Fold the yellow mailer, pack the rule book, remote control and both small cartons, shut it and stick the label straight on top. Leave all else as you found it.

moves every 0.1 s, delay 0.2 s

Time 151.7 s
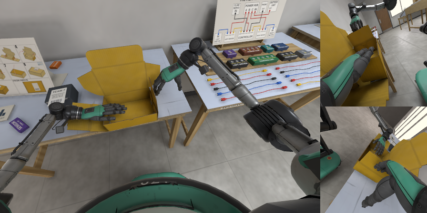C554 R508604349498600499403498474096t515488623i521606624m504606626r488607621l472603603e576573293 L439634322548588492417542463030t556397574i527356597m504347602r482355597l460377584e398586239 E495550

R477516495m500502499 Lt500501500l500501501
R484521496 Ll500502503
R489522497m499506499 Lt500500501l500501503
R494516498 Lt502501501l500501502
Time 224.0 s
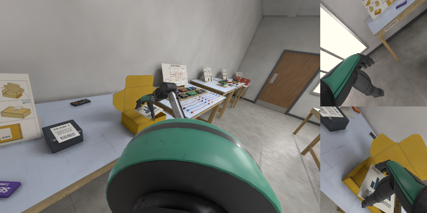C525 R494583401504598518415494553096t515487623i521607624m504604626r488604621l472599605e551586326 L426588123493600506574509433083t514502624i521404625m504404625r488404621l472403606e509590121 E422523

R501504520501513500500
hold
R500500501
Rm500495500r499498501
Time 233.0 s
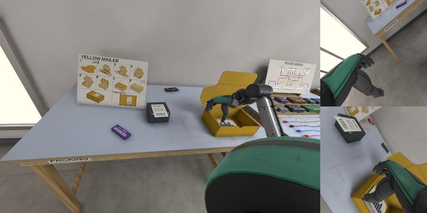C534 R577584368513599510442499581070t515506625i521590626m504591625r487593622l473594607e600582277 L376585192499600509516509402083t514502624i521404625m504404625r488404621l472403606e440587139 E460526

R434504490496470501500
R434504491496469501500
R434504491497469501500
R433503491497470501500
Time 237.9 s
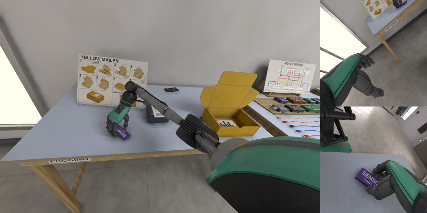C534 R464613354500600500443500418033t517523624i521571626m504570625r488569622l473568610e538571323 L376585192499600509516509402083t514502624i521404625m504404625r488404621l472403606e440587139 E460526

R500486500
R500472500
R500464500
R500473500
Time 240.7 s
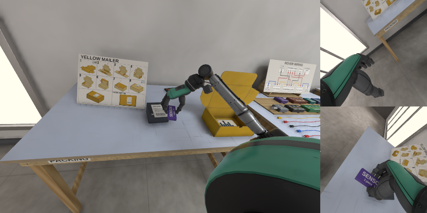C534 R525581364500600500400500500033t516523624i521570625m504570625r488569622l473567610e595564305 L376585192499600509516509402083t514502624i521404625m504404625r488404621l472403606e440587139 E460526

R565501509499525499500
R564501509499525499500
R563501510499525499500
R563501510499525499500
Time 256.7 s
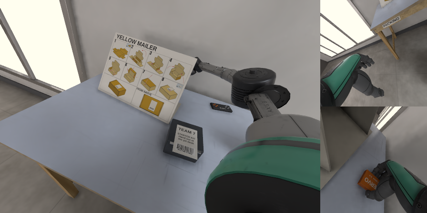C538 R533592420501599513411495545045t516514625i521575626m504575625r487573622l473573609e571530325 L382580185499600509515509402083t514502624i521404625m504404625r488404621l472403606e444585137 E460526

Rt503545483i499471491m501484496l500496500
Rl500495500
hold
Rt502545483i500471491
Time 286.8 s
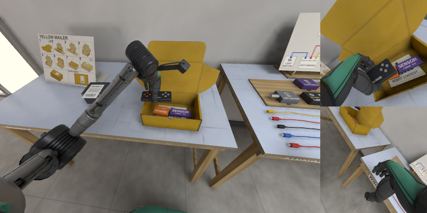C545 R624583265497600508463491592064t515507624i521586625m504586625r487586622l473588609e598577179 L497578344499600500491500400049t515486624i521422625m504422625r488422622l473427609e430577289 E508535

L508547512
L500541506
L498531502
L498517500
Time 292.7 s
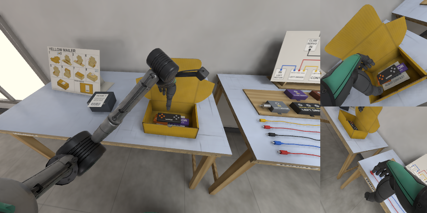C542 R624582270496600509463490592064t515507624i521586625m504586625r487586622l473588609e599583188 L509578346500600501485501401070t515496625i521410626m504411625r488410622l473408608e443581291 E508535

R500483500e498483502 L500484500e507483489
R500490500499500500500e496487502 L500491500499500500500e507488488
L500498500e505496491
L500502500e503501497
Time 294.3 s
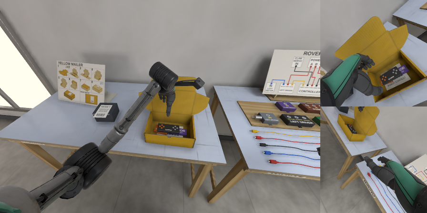C540 R625587275496600508463491592037t570591582i526637604m504648607r483636606l463612596e599587194 L510583351500600500485500401070t515496625i521410626m504411625r488410622l473408608e448585289 E508535

R491504507501498501500t496502500r500501499l499502497 L501495500501501500500t500496500i500504500m500505500r500504500l500505501
R472514523503494502500 L503487499502501500500t500490500i500510500m500511500r500510500l500510501e497491509
R457521535504490503500t501500500 L505479499502500500500t500489500i500511500m500512500r500511500l500512500e495484515
R450524540504488503500t499500500 L505477500503500500500t500490500i500510500m500505500r500510500l500503500e495481516
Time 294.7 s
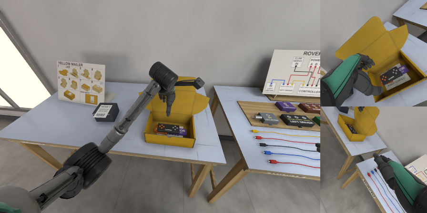C540 R624587276496600508462491592030t556604574i527644597m504653602r482644598l460622587e599587194 L510583351500600500485500401068t515495625i521411626m504412625r488411622l473410609e448585290 E508535

R450524541505488504500 L506476500503500499500t500497500i500505500m500504500l500503500e495480515
R450524541506488504500t497501500 L506477498502501499500t500498500i500503500e495480514
R450524540506489504500t499501500 L506476498502501499500t500493499i500505499m500504499e496479513
R450524540506489504500 L505477499503500499500t500499500i500501500m500501500l499500500e496479513
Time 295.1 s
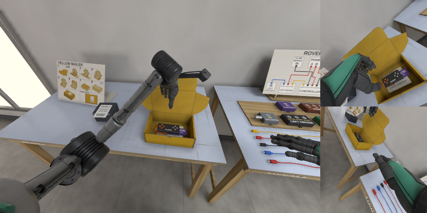C540 R605597292490599512449484584030t556604574i527644597m504653602r482645598l460621588e597591198 L512574351500600504485504401045t515483625i521424626m504422626r488424622l473419610e446578295 E508535

R450524540505488504500t502499500 L505477500503500499500i500499500l500501500e496478512
R450525541505488504500 L504478502503501499500t500502500e496478512
R450524541506489504500t500500501 L504478505503501499500e497479510
R450525541506489504500e482513536 L502481509503501499500e500484507
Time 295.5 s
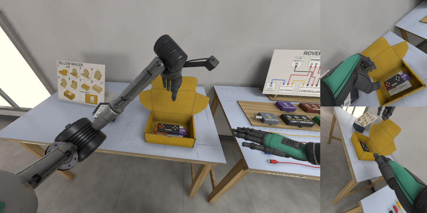C540 R584607308482597516437476574029t555604574i527644597m504653602r482645598l460621588e595595208 L515564350501600508484508402040t515481624i521426625m504425625r488424622l473422609e444569301 E508535

R454523538505490503500t499500500e480511536 L500481519505501499500
R462523533504494502500t501500500 L496482535508501499500
R469523528503497501500t500500499 L492484548510501498500
R474523525 L490483556511502498500
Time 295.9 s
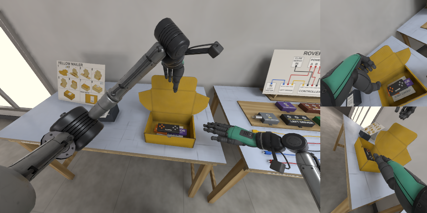C540 R563617325474595518427468561030t555604575i527644597m504653602r482645598l460621588e589599223 L516556355502599513483514402041t515481624i521425625m504425625r488424622l473423609e443562304 E508535

R480519520t499500500 L490487548509501498500
R490510510 L494493526506500499500
L498498507
hold
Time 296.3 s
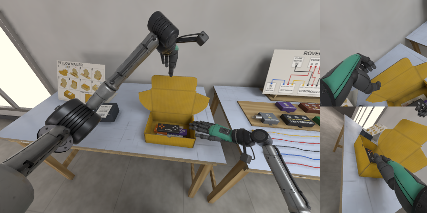C540 R552627335472594519426466558030t555604574i527644597m504653602r482645598l460621588e583601232 L512550376505597526481526405041t515481624i521425625m504425625r488424622l473423609e442557306 E508535

R500499500 L500499499
R500501501 L500504500
R500504501 L500514501
R500506500500501500500 L500522501500501499500
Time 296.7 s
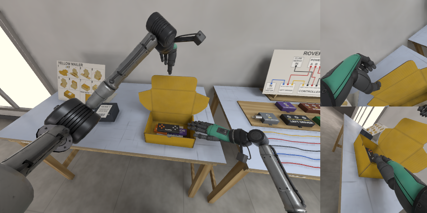C540 R551627336473594520426466558030t555604574i527644597m504653602r482645598l460621588e583602233 L512549378505596528481529406041t515481624i521425625m504425625r488424622l473423609e442557306 E508535

R499507499 L500525501
R499507499 L500525501
R500507499 L500524501e494510496
R500506500 L500520501
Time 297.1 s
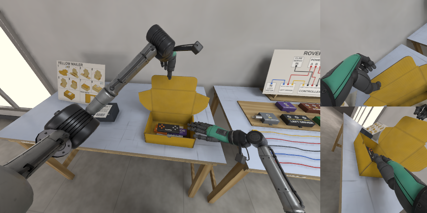C540 R551630336473594520427466559030t555604574i527644597m504653602r482645598l460621587e582602232 L512557378506596528481529406041t515481624i521425625m504425625r488424622l473423609e440561304 E508535

R500504500 L500511500
R500502500499501500500
hold
hold
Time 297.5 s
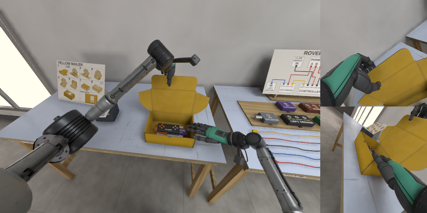C540 R551632336473594521427466559030t555604574i527644597m504653602r483646596l460621587e582602232 L512565378506596528481529406041t515481624i521425625m504425625r488424622l473423609e439565303 E508535

R501503499r499497503
R501510499
R501514499499500500500r499497504
R501517499r499497504
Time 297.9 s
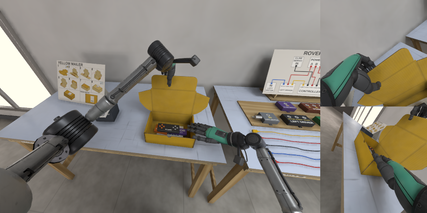C540 R551632336473594521427466559030t555604574i527644597m504653602r483647595l460622587e582602231 L512565378506596528481529406041t515481624i521425625m504425625r488424622l473423609e438565303 E508535

R501516499i500501499 L501500501
R501514499t500499503i500501499r499494508
Rt500499503m501498503r499493509
Ri500498502r499492510
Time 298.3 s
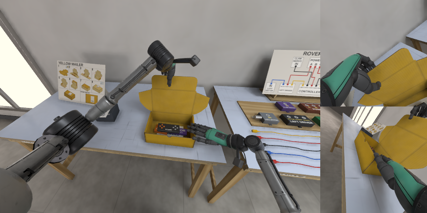C540 R551634337471593523428463559031t556605572i527646594m504655600r482650590l460622587e581603232 L512564379506596528481529406041t515481624i521425625m504425625r488424622l473423609e439565303 E508535

Rm501497504r499491511
R501513499t499498504i500498502m500497504r499490512 Lt500495500i500505500m500505500r500506499l500504500
R501514499t501497504i500497503r499490513
Rt500497505i500498502m500496505r499489514 Li500505500m500506500r500505500l499504500
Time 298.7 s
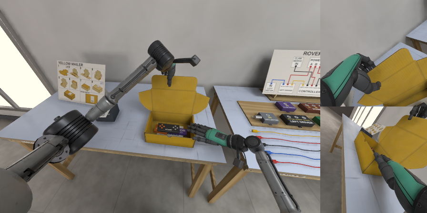C540 R551634337470592523428462558031t557605571i527645595m504656599r482650590l460622587e581603231 L512564379506596528481529406041t515481624i521425625m504425625r488424622l473423609e439565303 E508535

Rt499497505r499485516 Lt500496500i500505500m500505500r500504500l499504500
Rt499497506r499484518l500502498 Li500505500m500506500r500505500l500504500
Rt498497506m500496505r499483517l500501499 Lt500496500i500505500m500506500r500505500l500505500
Rt498497506m501496505r499483517l500501498 Lt500496500i500505500m500506500r500505500l500505500
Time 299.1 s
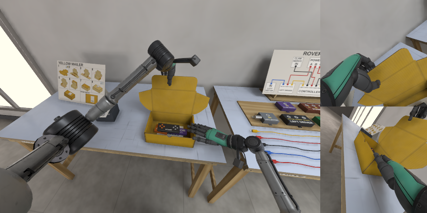C540 R551634337469592524429461558030t556605572i527643597m504655600r482650592l460622587e581603231 L512564379506596528481529406030t515476624i521431625m504432626r488431622l472428609e439565303 E508535

Rt498497506i500501500r499483517l500501498 Lt500496500i500505500m500506500r500505500l500506500
R502515498m501497503r499483516 Lt500496500i500505500m500506500r500505500l500506500
R502515498t500497506m501496504r499483516l500501498 Lt500496500i500505500m500506500r500505500l500506500
R502514498t498498506i500500499m501497503r499483517 Lt500496500i500505500m500506500r500505500l500506500
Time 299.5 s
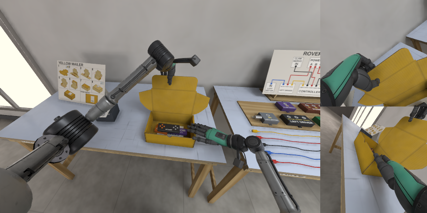C540 R551634337469592524428461558030t556604574i527644597m504654602r482647594l460622586e581603232 L512564379506596528481529406018t515471624i521438625m504439626r488438622l472434609e439565303 E508535

Rm501497502r499483516 Lt500496500i500506500m500506499r500505500l500506500
R502515498495500496500t499498504i500499500r500482517 Lt500495500i500506500m500505499r500505500l500506500
Rt499498504i500500499m500499500r500482517 Lt500495500i500505500r500505500l500505500
R503514498t500497505m499502498 Lt500495500m500501500
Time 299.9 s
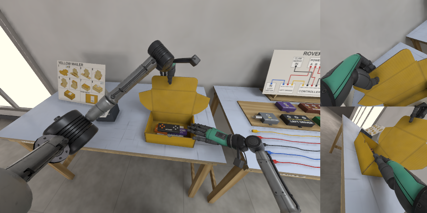C540 R551633337469592524428461558028t555604575i527644597m505651605r482646595l461621588e581603232 L512564379506596528481529406006t515467624i521444626m504447626r488444622l472442610e439565303 E508535

Rt500496505i500501498r500482517 Lt500497499i500503499m500501499r500506500l500505500
Rt500497505m500502498 Lt500492497i499505498m500503499
Rm500502498r501482517 Lt501487495i499507497m500504498r500502499l501502499
Ri501501497r501481517 Lt501486495i499505498r501503499l501502499
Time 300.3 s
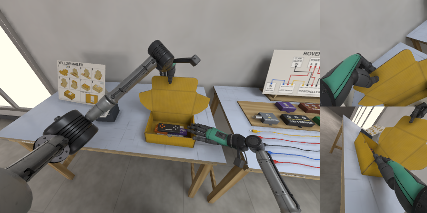C540 R551633337469592524428461557028t555603576i526643598m504651604r482646596l461621588e581603232 L512564379506596528481529406001t515464625i521448626m504449625r487449622l472447610e439565303 E508535

Rt500497503i501501496r501482516
R502514498t502497503i501502496 L501501502500500500500m501502499l501501499
Rt501497504r501481517 Lr500503498l501502499
Rt500498503i500500501 Ll501501500
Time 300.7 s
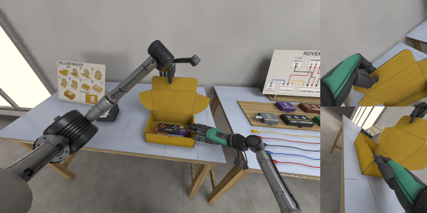C540 R551633337469592524428461557030t555603576i527643597m504653602r482646597l461621588e581603232 L512564379506596528481529406000t515464624i521450625m504450625r488451623l472449610e439565303 E508535

Rt501498503 Ll501501500
hold
Rr501481517 L502502503
hold
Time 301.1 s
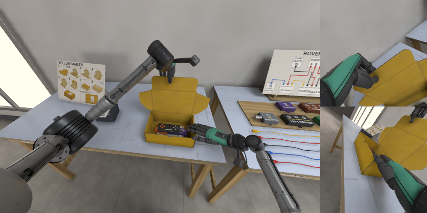C540 R551633337470592524428462558030t555603576i527644596m504653602r482645597l461621588e581603232 L512564379506596528480529406000t515464624i520450625m504450625r487451622l472449610e439565303 E508535

Rt501497503 L502502503
Rt502497503r501480517
Rt501497503
Rt500498503
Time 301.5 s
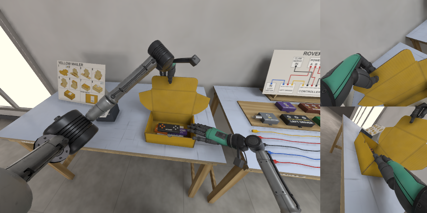C540 R551633337470592524428462558030t555603576i527643597m504653602r482645597l461621588e581603232 L513564379506596528480529406000t515464624i520450625m505450625r487451622l472449610e439565303 E508535

L500503497507499499500
Rt502498502 L499505488520499496500
L497507481529499494500
Rt500499502r500481517 L497509480532500494500
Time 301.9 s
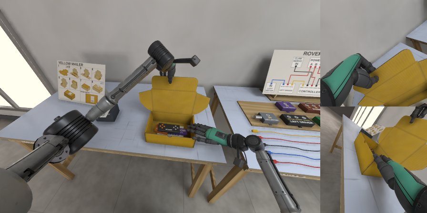C540 R551633337470592524428462558030t555603575i527643597m504653602r483645597l461621587e581603232 L513564379507595531481532407000t515463624i520450625m505450625r487451622l472448610e438566303 E508535

R502514498 L498514485533500494500e472530470
Rt500499502 L498520491533499494500e479529469
Rt500499502 L499528496532499494500e488528470
Rt501499501r501480518 L500536502529500494500
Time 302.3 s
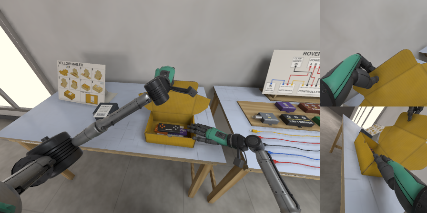C540 R551633337470592524428462558030t555603575i527643597m504653602r482645597l461621587e581603232 L512565372514571569485570430000t515464624i521449626m505450625r487450622l472446610e426578293 E508535

R502514499 L501540505524500495500t500490497r502506497l501505498
Rr501479518 L501541506519500496500
L502538506515500497500m500505498l500501500
L502536508512501497500m500504498r501504498
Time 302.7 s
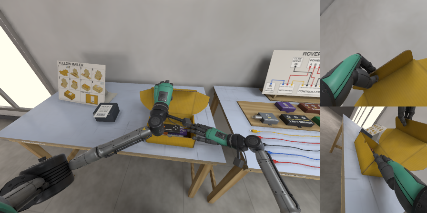C540 R551633337470592524428462558029t555604575i527643597m504653602r482646596l461622587e581603232 L511574372518536591493593464000t515462624i521448626m504448625r487449622l473449609e423588282 E508535

Rr501479518 L502530509507501498500
R502515499r501479518 L502520507502500499500
L501508502495500500500
L500494498487500502500
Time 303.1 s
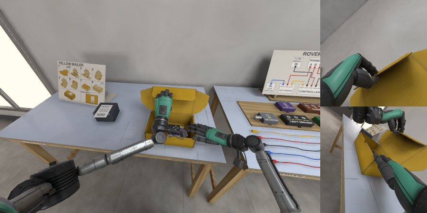C539 R551633337470592524428462558029t555604575i527643597m504653602r482645597l461622587e581603232 L512584374520516597496599484005t515464624i521445627m504443627r487446623l473450609e428591281 E508535

L499481495481500503500e485499495
L498471492478500504500i500510496m500511495l500501500e485495499
L499474492481501503500
L500486496
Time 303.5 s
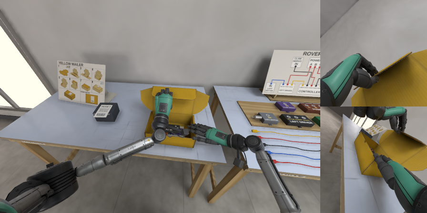C540 R551634337470592524428461557029t556604574i527643597m504653602r483645597l461622587e581603232 L512581372519528594495596473002t515463624i521446626m504445627r487448623l473450609e425591280 E508535

Rt499499502 Li499505498m501504498
Rr500479518
hold
Rt498499502r499478519 Lt500495498i500503499m500502499r500502499
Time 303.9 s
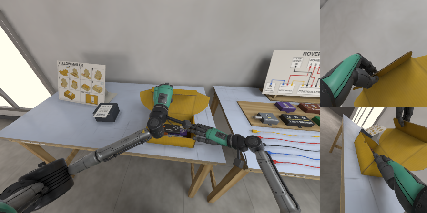C540 R551634337470592524428461557029t556604574i527643597m504653602r483645597l461622587e581603232 L511575369519543588491590458000t515463624i521449625m504449625r488450622l473451609e423590280 E508535

Lt500501500i501500500m499500500r500501500
Rt500498502 Li500499500m499499500r500499500l500499500
Rt502498502 Lt500501500i500498500m500498500r500498500l500498500
Lt500502500i500498500m500498500r500497500l500497500
Lt500503500i500497500m500497500r500497500l500496500
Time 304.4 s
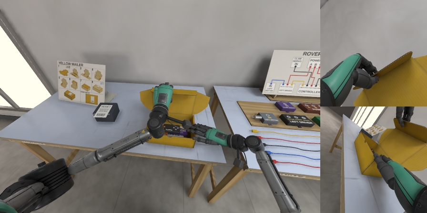C540 R551634337470592524428461557030t555604574i527643597m504653602r482645597l461622587e581603232 L511575369519543588491590458002t515465624i521447625m503448625r487449622l473451609e423590281 E508535

Rt500499502 Lt500508500i500490500m500489500r501492499l500487500
Rt499499502 Lt500512500i500485500m500486500r501487500l499481500
R501514498l499502498 Lt500509500m500488500r500489500
Rl499501499 Lt500504500r499490500l500491500
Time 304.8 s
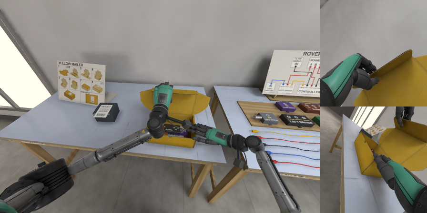C540 R551634337470592525428461557030t556603574i527643597m504653602r482645597l461622587e581603232 L511575369519543588492590458011t515468624i521443625m503442625r488444622l473445609e423590280 E508535

Rr500478518l499501498 Ll500496500
Rt500499502l500501498
Lr500499500
Rr500479517l500501498
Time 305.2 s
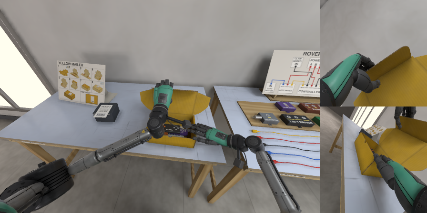C540 R551634337470592525428461557030t555603574i527643597m504653602r482645598l460623585e581603231 L511575369519543588492590458031t515477624i521430625m503431625r487431622l473428609e423590280 E508535

Rr500480517
hold
hold
Rr500481517l500502498 L498491482494500502500
R501512498 L496484462488501503500
